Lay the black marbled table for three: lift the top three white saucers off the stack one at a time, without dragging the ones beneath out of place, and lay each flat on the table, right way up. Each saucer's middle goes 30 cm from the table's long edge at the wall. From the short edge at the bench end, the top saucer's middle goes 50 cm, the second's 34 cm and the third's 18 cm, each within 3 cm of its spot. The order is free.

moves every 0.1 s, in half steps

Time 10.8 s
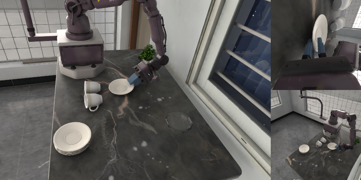C538 R505633431426558466448418476014e509537453

R519506509500500500503e502514489
R522500509e499510489
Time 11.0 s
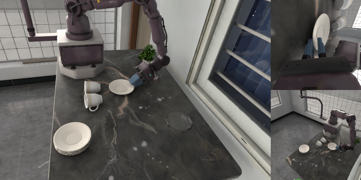C538 R506633432426558466448418476014e509538452

R523490510e496504483
R519472506e489488476
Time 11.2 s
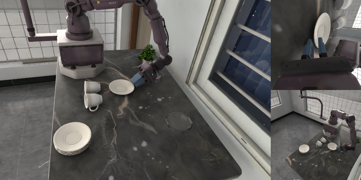C538 R509633433426558466448418476017e509539450

R510452495500500500503e483468477
R488444468501498499500
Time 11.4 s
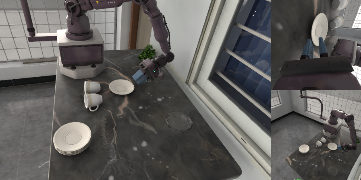C538 R511627433426558466448418476020e507536448

R466446442503496497500
R454452429501494496500
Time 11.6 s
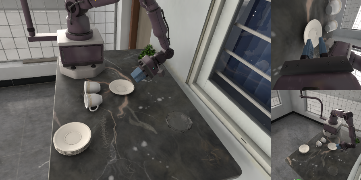C538 R507621426427559465447419474020e503529444

R449458422501492496504
R448468418503494497500
